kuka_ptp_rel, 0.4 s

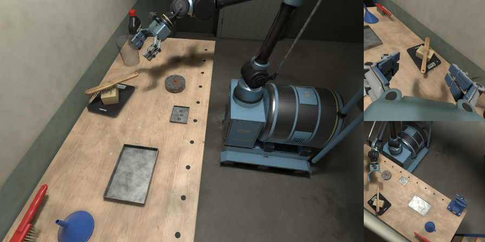R joints -19 -10 97 -152 -38 -33, 856 282 228, 65 53 -55, 63 -78 -1, 120. Camera 528 1043 735, 11 -60 -79, -99 -16 -2

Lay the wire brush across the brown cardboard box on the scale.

PTP_REL {A1 0.44, A2 -2.00, A3 -1.46, A4 0.51, A5 -0.21, A6 -0.64}
